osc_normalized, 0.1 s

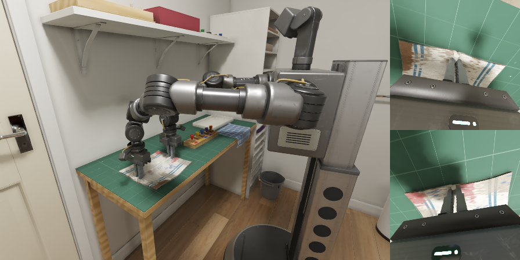R 590 38 796, 0 -1 -100, -98 21 0, 8. L 634 252 796, 1 0 -100, 98 -20 1, 5. Base. Camera 158 826 1263, 33 -88 -34, -94 -35 0

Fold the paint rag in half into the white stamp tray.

[0.000, 0.001, 0.028, -0.005, -0.010, 0.000, 0.87, -0.001, 0.000, 0.028, -0.003, -0.011, -0.001, 0.89, 0.000, 0.000, 0.000]
